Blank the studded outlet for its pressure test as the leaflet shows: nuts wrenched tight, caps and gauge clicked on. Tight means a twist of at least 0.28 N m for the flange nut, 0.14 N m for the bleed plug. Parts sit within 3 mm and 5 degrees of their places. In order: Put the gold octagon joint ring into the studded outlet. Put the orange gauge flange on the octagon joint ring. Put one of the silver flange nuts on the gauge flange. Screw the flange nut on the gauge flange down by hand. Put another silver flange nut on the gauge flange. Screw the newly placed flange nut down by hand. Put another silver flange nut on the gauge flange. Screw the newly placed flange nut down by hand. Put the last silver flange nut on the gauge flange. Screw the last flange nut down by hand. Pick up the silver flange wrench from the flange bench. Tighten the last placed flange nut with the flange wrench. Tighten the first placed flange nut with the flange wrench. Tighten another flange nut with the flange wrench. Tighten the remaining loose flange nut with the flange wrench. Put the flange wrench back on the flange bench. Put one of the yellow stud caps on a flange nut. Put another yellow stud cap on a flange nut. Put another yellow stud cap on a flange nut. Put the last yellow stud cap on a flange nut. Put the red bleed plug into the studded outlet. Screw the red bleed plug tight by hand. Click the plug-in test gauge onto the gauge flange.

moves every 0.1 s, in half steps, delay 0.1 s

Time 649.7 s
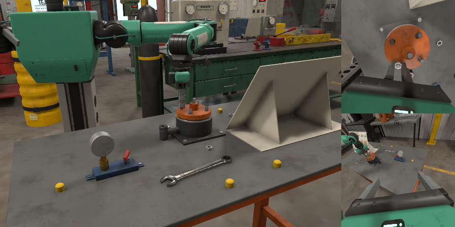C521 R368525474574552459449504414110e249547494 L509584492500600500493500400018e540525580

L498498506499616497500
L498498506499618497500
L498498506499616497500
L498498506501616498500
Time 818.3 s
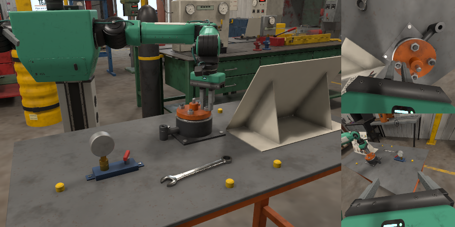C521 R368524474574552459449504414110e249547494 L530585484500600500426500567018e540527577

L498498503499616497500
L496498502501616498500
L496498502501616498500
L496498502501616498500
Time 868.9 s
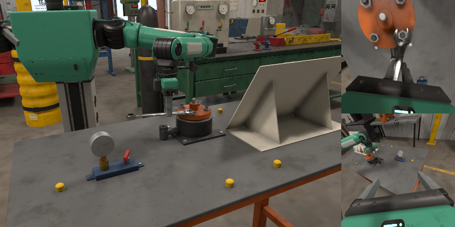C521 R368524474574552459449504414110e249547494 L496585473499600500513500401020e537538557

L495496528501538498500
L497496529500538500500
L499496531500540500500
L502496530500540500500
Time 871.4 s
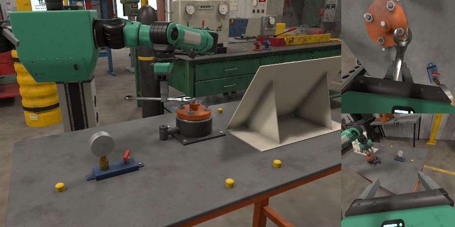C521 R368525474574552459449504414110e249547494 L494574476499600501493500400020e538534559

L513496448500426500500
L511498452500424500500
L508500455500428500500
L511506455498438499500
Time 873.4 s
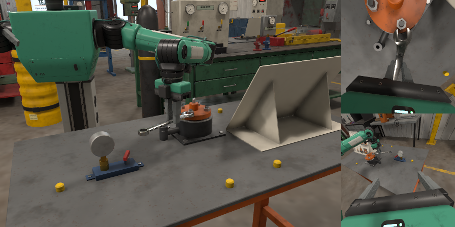C521 R368524474574552459449504414110e249547494 L500585457500600500571500430020e533542544

L491498511500508500500
L488498514498514499500
L487496515498518499500
L487496515500520500500
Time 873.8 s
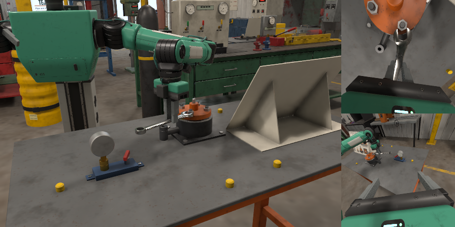C521 R368524474574552459449504414110e249547494 L499585459500600499566499424020e533542545

L486496517500522500500
L487496515500520500500
L490496515500518500500
L493496514500514500500
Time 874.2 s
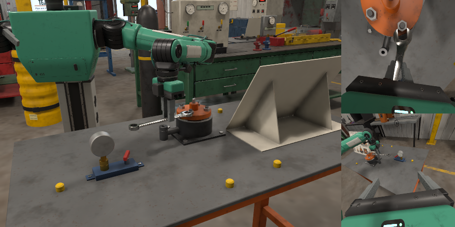C521 R368524474574552459449504414110e249547494 L496585462500600499553499415020e534542547

L497496512500510500500
L499496509
L501498506
L502498504
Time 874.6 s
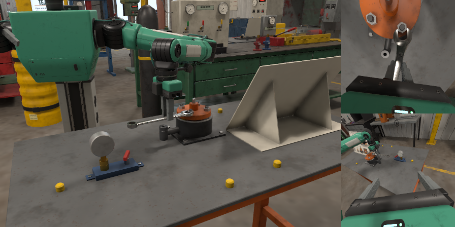C521 R368524474574552459449504414110e249547494 L496585464500600499548499412020e534541549

hold
hold
hold
L501496506
L506496509
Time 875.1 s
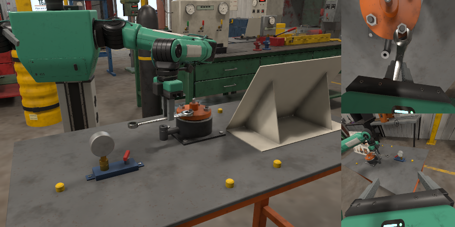C521 R368524474574552459449504414110e249547494 L497585464500600499548499412020e534541549

L508496510
L508496510
L506498509
L503498507500504500500
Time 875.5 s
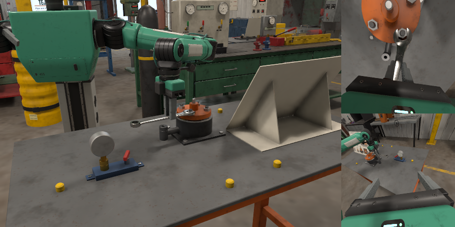C521 R368524474574552459449504414110e249547494 L498585466500600499548500412020e535540551

L498496511500512500500
L493496517500524500500
L489496524500534500500
L488496528500540500500
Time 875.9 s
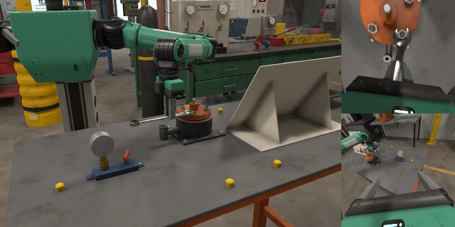C521 R368525473574552459449504414110e249547494 L498585468500600499540500408020e536539553

L490496529501540498500
L492496530499540497500
L493496532501542498500
L495496533501542498500
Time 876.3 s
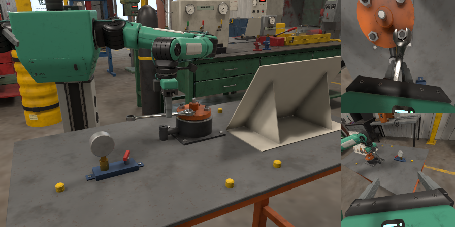C521 R368525473574552459449504414110e249547494 L496585472500600499515499401020e537538556

L498496532501542498500
L499496533501540498500
L501496527501534498500
L502496523501526498500
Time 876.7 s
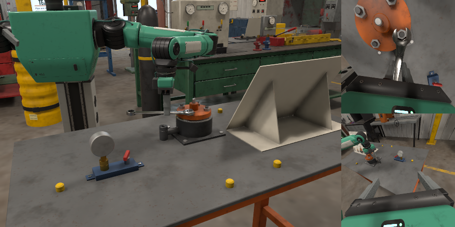C521 R367525473574552459449504414110e249547494 L496585476500600499493499400020e538536561

hold
hold
hold
L501496513503510499500
L502496516503514499500
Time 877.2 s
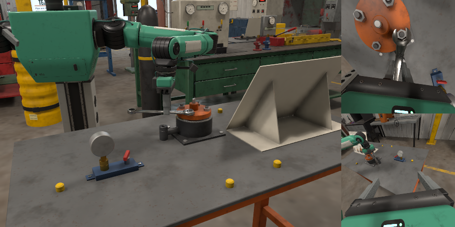C521 R367525473574552459449504414110e249547494 L496585478500600498485498401020e538535562

L502496516503516499500
L502496518501518498500
L502496518501520498500
L502496518503520499500
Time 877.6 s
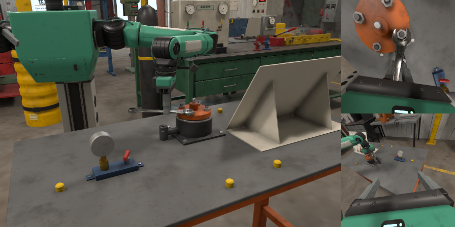C521 R368525473574552459449504414110e249547494 L496585479500600498480498402020e538535564

L504496519503520499500
L504496519503520499500
L505496518501518498500
L505498518501520498500
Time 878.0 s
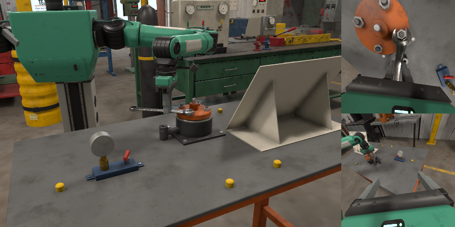C521 R367525473574552459449504414110e249547494 L496585481499600498472498404020e539534565

L505498518503520499500
L507498519503520499500
L507498519503520499500
L501498503500500500500
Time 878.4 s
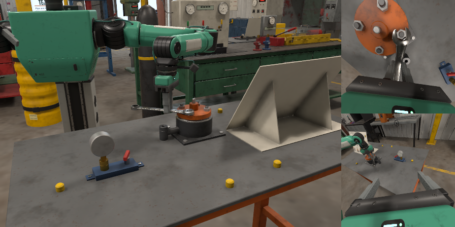C521 R367525473574552459449504414110e249547494 L496585482499600498465498406020e539533567

hold
hold
hold
hold
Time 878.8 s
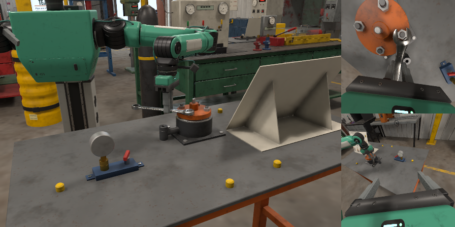C521 R368524474574552459449504414110e249547494 L496585482499600498465498406020e539533567

hold
L494496498500496500500
L485496497500494500500
L472496498
L467492499498498499500
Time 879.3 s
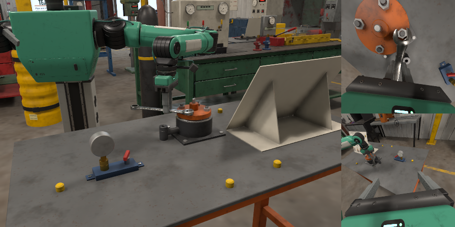C521 R368524474574552459449504414110e249547494 L495585482499600499468499405020e539534565

L471476500
L482456505499502502500
L494434516502502501500
L507420529503506499500
